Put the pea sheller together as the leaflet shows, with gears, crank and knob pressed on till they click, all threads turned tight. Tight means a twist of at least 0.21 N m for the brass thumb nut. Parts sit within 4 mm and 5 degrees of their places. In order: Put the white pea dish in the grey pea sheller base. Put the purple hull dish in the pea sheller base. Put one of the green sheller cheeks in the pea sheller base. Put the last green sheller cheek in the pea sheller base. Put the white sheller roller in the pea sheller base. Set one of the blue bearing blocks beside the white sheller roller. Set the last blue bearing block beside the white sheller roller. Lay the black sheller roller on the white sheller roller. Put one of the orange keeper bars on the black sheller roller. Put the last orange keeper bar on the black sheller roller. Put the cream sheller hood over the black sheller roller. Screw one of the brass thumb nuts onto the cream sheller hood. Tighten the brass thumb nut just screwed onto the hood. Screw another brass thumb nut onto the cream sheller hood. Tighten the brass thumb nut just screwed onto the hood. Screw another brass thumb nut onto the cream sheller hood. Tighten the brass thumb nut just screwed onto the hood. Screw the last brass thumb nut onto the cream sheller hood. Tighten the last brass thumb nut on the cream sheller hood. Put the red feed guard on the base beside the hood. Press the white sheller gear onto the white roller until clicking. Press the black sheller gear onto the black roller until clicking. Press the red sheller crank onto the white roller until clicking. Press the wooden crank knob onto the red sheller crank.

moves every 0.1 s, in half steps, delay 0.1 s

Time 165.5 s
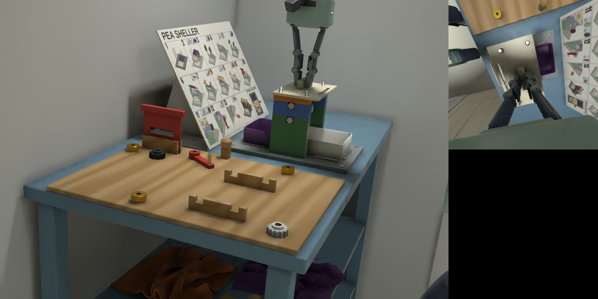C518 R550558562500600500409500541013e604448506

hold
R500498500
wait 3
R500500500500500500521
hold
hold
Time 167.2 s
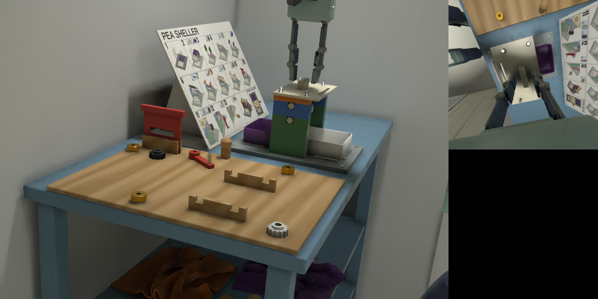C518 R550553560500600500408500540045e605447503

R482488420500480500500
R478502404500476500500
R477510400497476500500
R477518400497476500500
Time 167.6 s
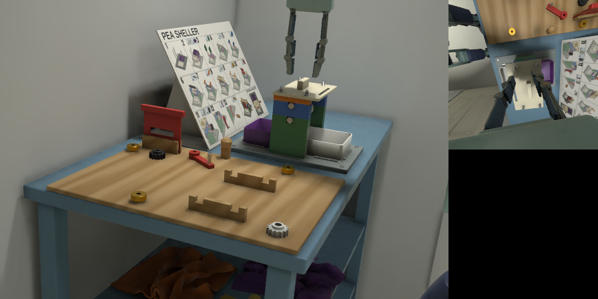C518 R547549544500600501404500527044e607442492

R477526402499478501500
R479544408500480500500
R483564421499482499500
R487584444497486500500
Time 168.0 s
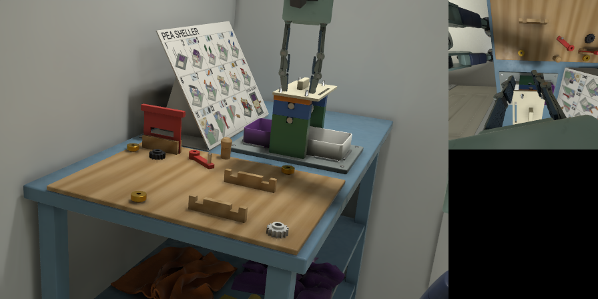C518 R542557521500600501400500509044e605440485

R492596464499492501500
R495592483499496501500
R499584493
R501568499
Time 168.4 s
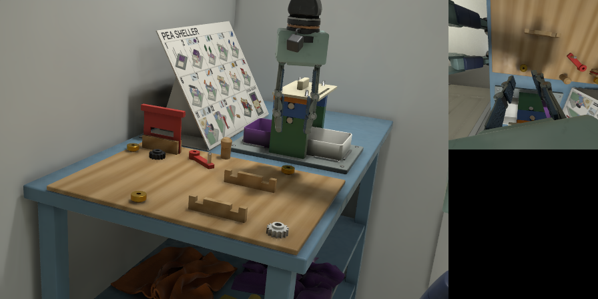C518 R540575514500600500400500503044e599444493

R500550500
R500528500
R500512500
hold
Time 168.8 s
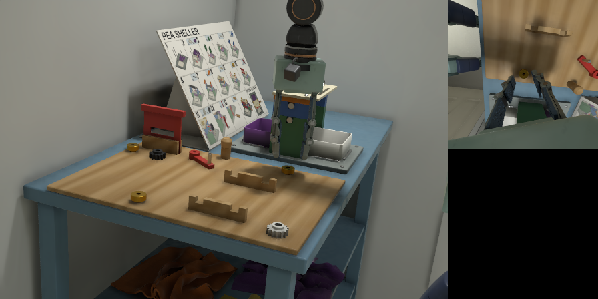C518 R540586514500600499400500503044e593448499

hold
hold
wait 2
R500510500
R501520501501500499500
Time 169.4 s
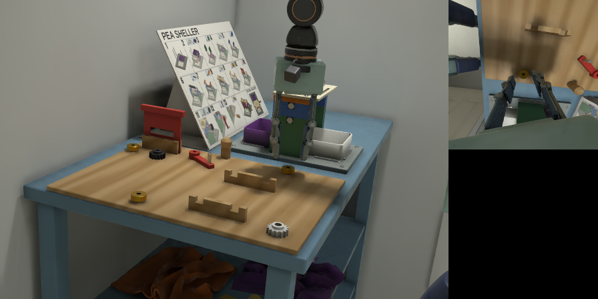C518 R540587514500600500400500503044e592449500

R500528503
R499532501
R500528500501498501500
R500518500
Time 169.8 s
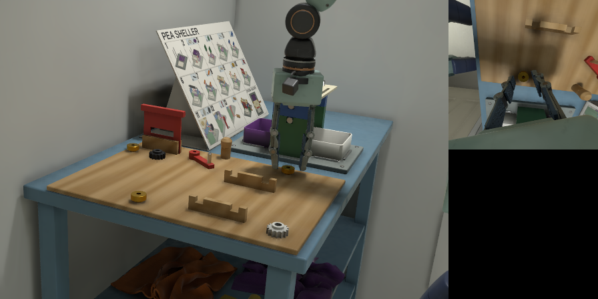C518 R540593514500600500400500503044e589451502

hold
R500502500
R500500500500502500460
R500500500500500500460
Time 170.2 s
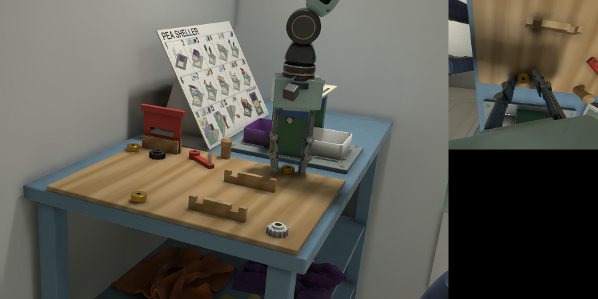C518 R540594514500600501400500503044e588452503

R500500500500500500460
R500500500500500500468
hold
hold
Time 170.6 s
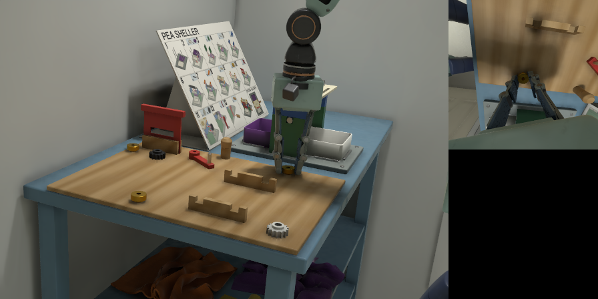C518 R540594514500600501400500503027e587452503

hold
hold
R500486500
R500470500
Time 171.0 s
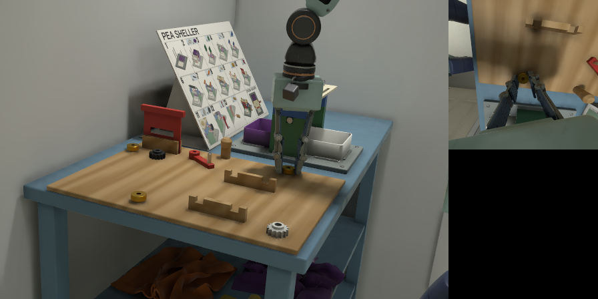C518 R540594514500600501400500503026e587452503

R500446500
R500422500
R500402500
R500396500
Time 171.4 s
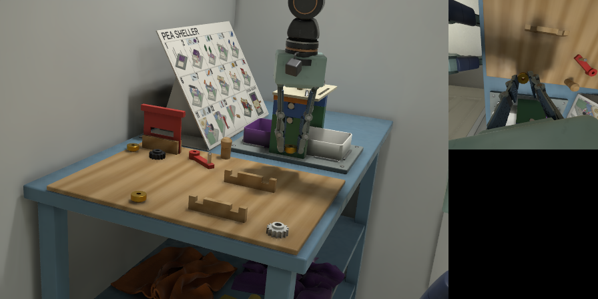C518 R540578514499600501400499503026e598445494

R500390506
R502394514
R505404536499496499500
R508420560499492499500
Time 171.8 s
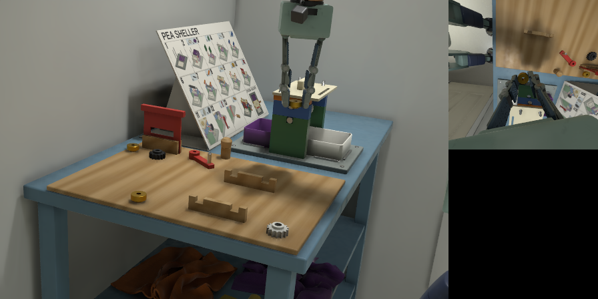C518 R541555517500600501400500501026e607440482

R512444586499490499500
R519470602500488500500
R520490609500488500500
R520500612501488499500
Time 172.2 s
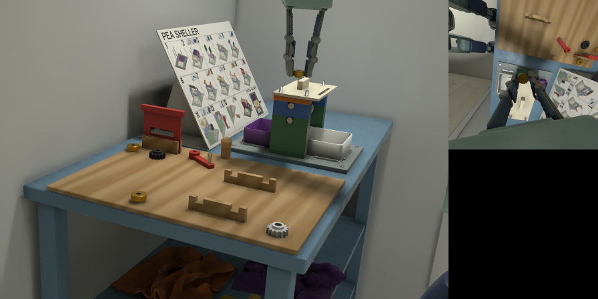C518 R543547535500600500400500494026e608440486

R520506612501488499500e499524571
R518508607503486500500
R520506609503486500500
R517506603501488501500
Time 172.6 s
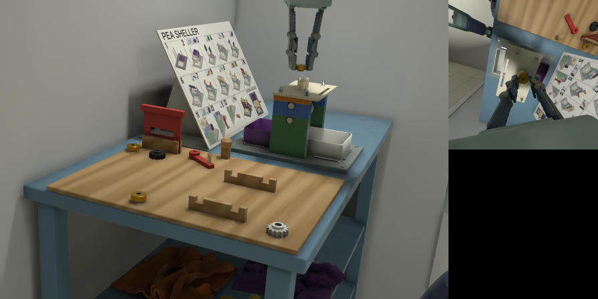C518 R547547559500600500401500484026e607446501

R515504594501490501500
R514506581503490500500
R511514560
R507522537501496499500
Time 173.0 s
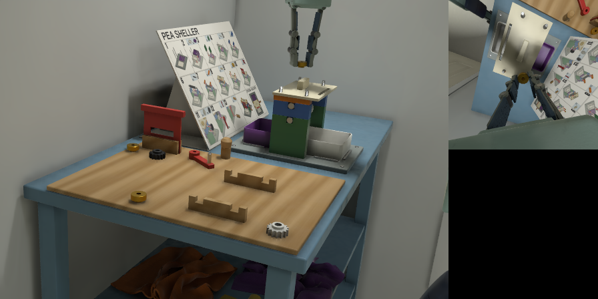C518 R551549580500600500403500476026e606454516

R501518516
R498510504
R500504500
hold
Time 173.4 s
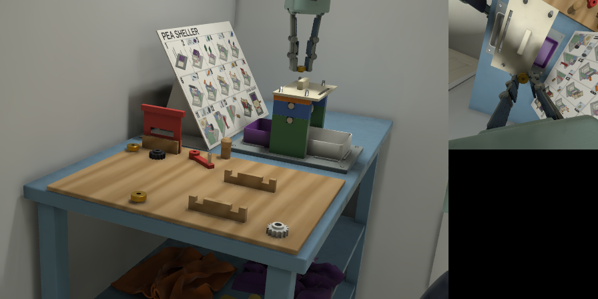C518 R551552582500600501403500475026e605456518

hold
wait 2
R500502500
R500508500
R500510500499500501500
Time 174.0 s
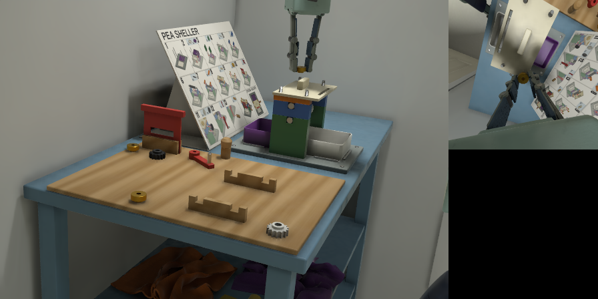C518 R551553582500600501403500475026e605456519

R500510500
R500510500
R500510500
R500510500
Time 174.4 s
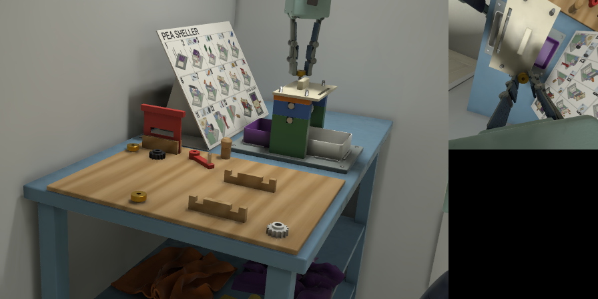C518 R551555582500600500403500475026e605457519

R500510500
R500512500
R500508500
R500506500
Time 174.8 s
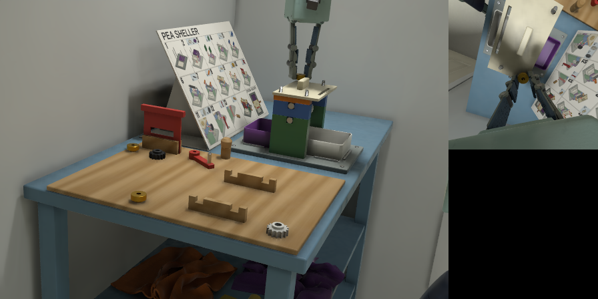C518 R551557582499600500403499475026e605457520

R500500500
hold
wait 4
R499500501500510500500
R499500501500526500500
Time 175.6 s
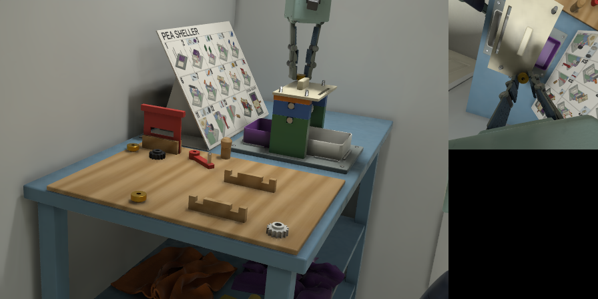C518 R551557582499600500403500476026e605457520

R500500500501558501500
R500500500501590501500
R499500501500606500500
R499500501500608500500
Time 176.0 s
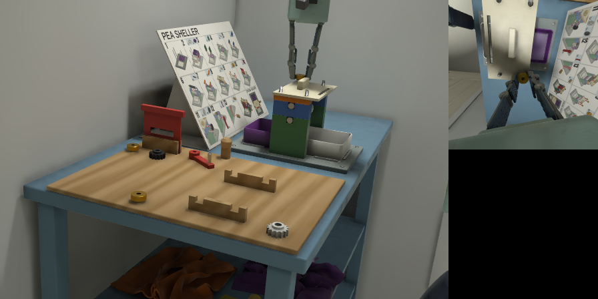C518 R551557582499600501401499517026e603456518

R499500501501608501500
R499500501500608500500
R499500501500606500500
R499500501501608501500
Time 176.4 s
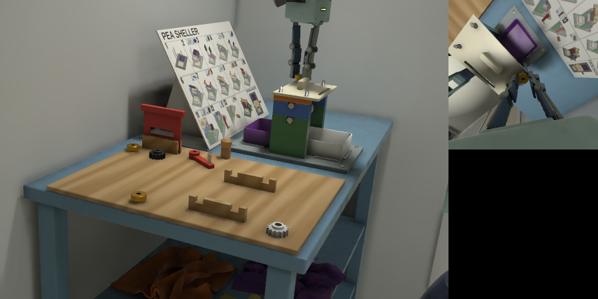C518 R551557582500600500454500589026e597455514

R499500501501606501500
R497500503501606501500
R497500503500606500500
R497500503501608501500
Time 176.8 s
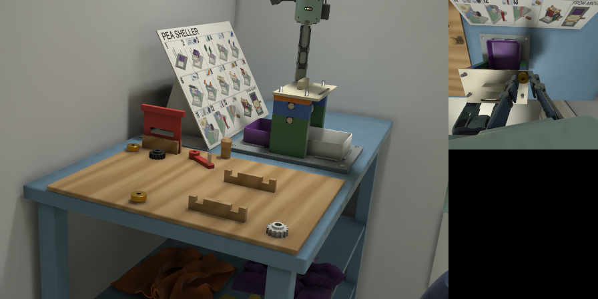C518 R551557582499600500523500597026e594455512

R497500503503606500500
R497500503501608501500
R498500504501608501500
R498500504501608501500
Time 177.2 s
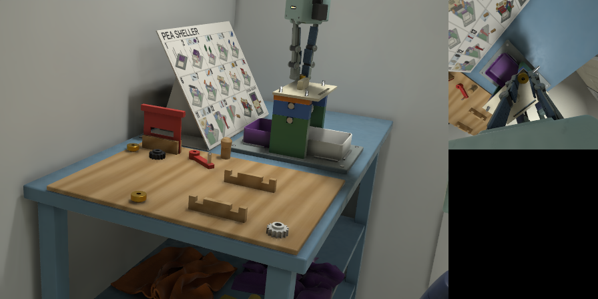C518 R551557581499600500591501541026e588455509

R498500504501608501500
R498498504501608501500
R498498504501608501500
R500498503503608500500
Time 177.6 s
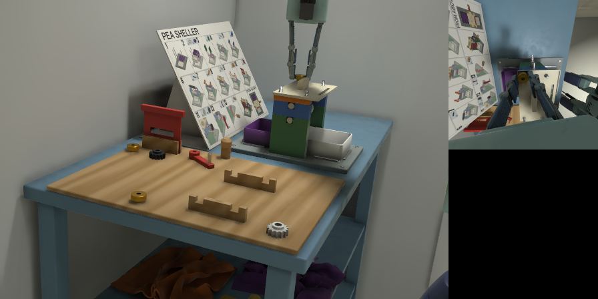C518 R551557581499600500593501462026e583456507

R500498503503608500500
R500498503501608501500
R500498503501610501500
R500498503503608500500
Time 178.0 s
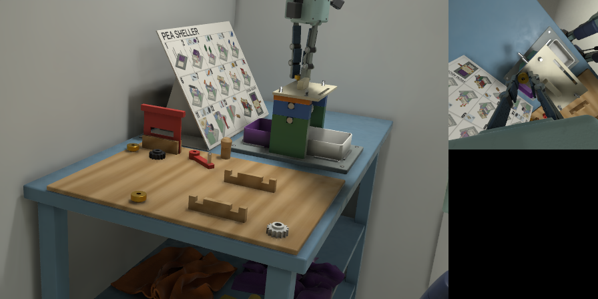C518 R551558582499600500545500411026e579457505

R500498503503610500500
R500498503503608500500
R499498501503608500500
R499498501503602500500e482506489
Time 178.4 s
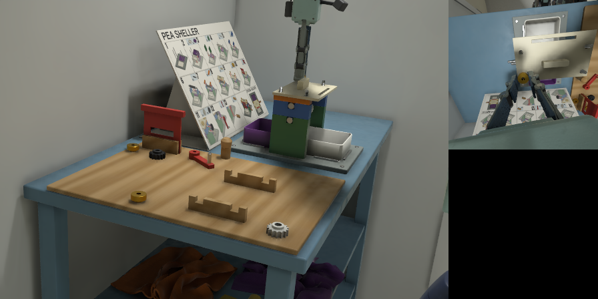C518 R551558582499600500456499410026e573460502

R499496501503586500500
R499496501503564500500
R499496501503538500500
hold
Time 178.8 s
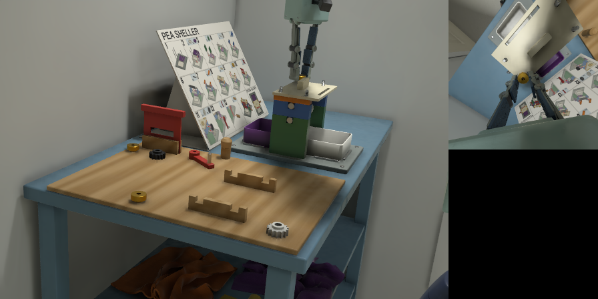C518 R551558582499600500414499450026e570461500

R499496501500500500500
hold
hold
R500500500500500500500
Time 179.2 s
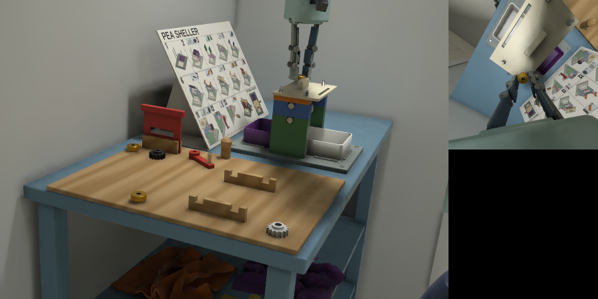C518 R551558582499600500412499452026e570461500

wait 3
R500498500500488500510
R499498501500472500500
R500498500500440500500
R500500500501410499500
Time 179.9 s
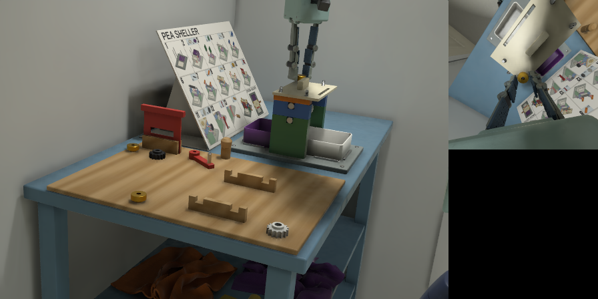C518 R551557582499600500417499444037e571461501

R501500499500396497500
R500500500499392499500
R500500500499394499500
R500500500500394500500
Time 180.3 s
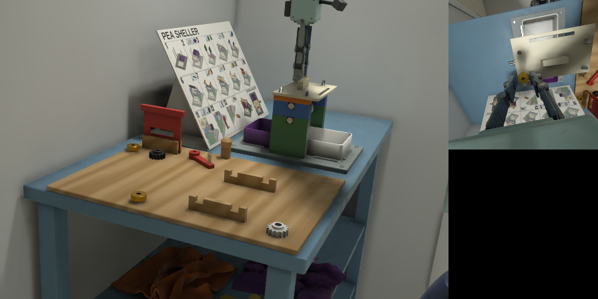C518 R551557582500600501478500402037e576458503

R500500500500390500500
R500500500499394499500
R500500500499394499500
R500502500500394500500
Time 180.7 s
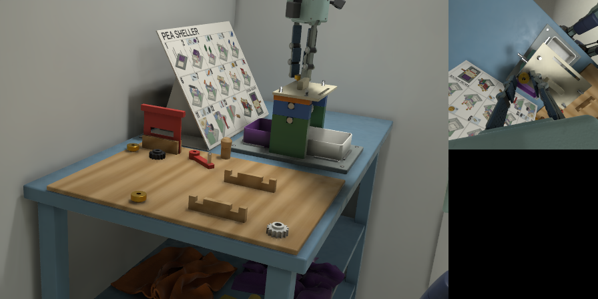C518 R551557582500600501564501423036e582456506

R500502500500394500500
R500500500499394499500
R500500500499392499500
R500500500499394499500
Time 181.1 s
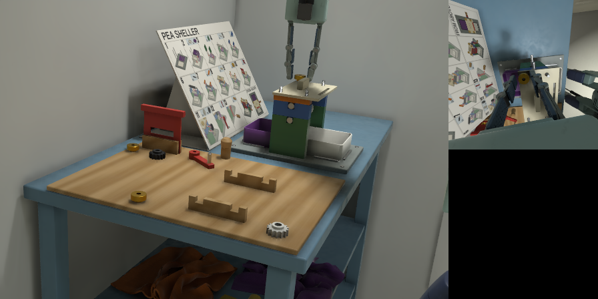C518 R551558582500600501599501483036e586456508

R500500500500394500500
R500500500500390500500
R503500500500390500500
R500500500499392499500
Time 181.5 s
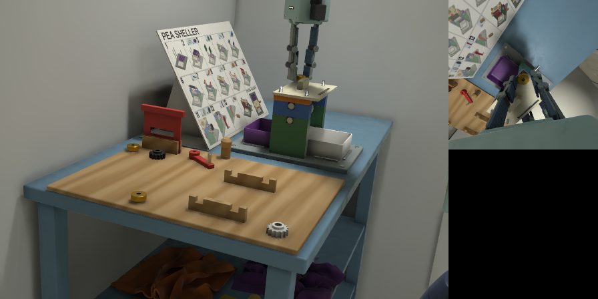C518 R551557582499600501573500568037e591455511

R500500500499392499500
R500502500500394500500
R500500500500394500500
R500500500500394500500
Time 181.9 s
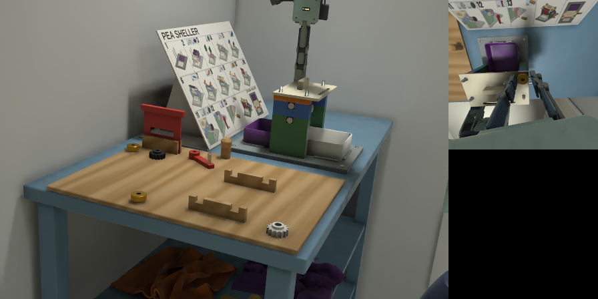C518 R551558582499600501501499600036e596455514

R500500500500392500500
R500500500500390500500
R500500500500392500500
R500500500501396499500
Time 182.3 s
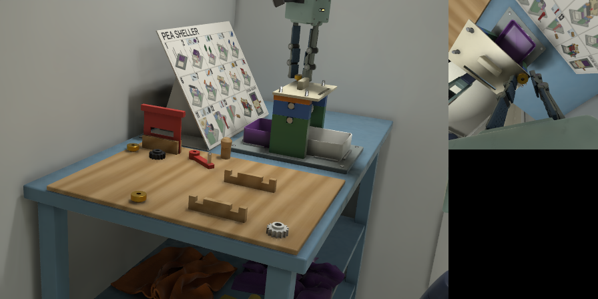C518 R551557582499600501427499569036e600456516

R500500500501394499500
R500500500500396500500
R500502500499412499500
R500502500500436500463
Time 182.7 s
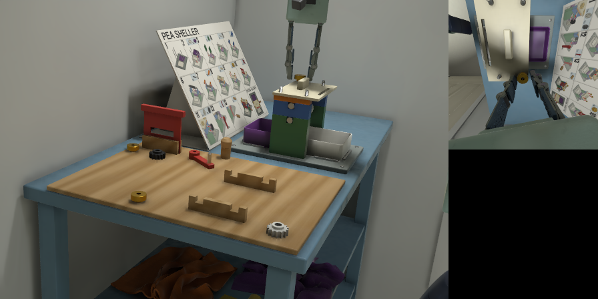C518 R551557582499600501400499506036e603457518

R500500500500474500500
R500498500500512500500
R500500500500556500500
R500500500500588500500
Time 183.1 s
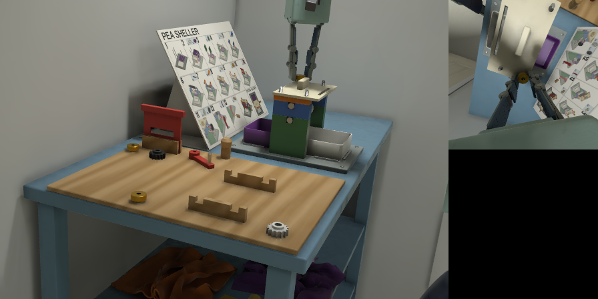C518 R551558582500600500401500489027e604457519

R500500500500600500500
R499500501501606501500
R499500501501602501500
R499500501500604500500
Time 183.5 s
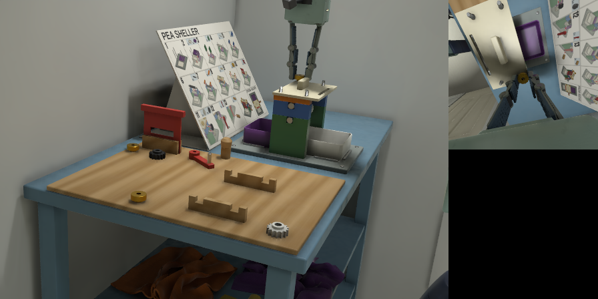C518 R551558582499600501421499561026e599456516

R499498501500602500500
R499498501501604501500
R499498501501606501500
R497498503501602501500
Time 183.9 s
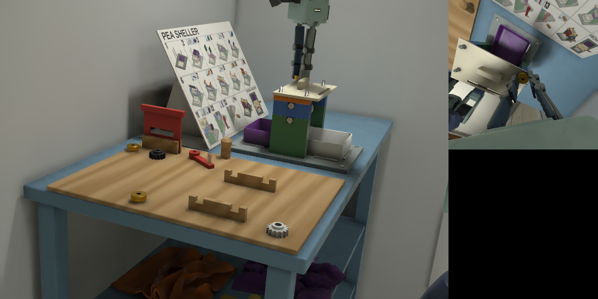C518 R551558582499600500487500599026e595455513

R497498503501602501500
R497498503501606501500
R497498503501602501500
R497498503501602501500
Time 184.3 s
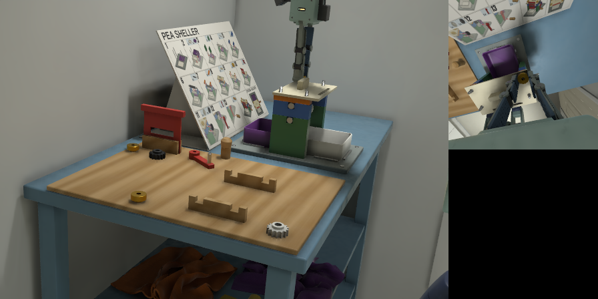C518 R551558581499600500553500585026e592455511

R497498503501602501500
R498498504501604501500
R498498504501606501500
R498498504501604501500e485502492
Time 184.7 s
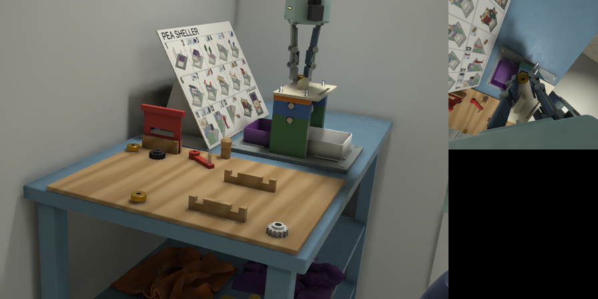C518 R551558581499600500599501514026e586456508

R498498504501604501500
R498498504501604501500
R500496503503602500500
R500496503503604500500
